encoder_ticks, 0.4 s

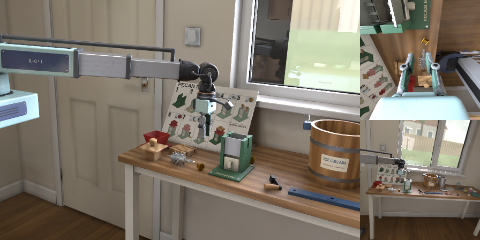R joints 59 87 152 152 0 -87 -144, 440 -656 146, 0 0 -100, -100 10 0, 28. Torso joints 688. Base. Camera -742 -1102 540, 87 41 -26, 43 -90 3
2723,3035,152,152,2050,1062,412,28,688,0,0,2048

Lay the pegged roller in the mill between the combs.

2715,2979,139,139,2050,1117,418,28,688,0,0,2048
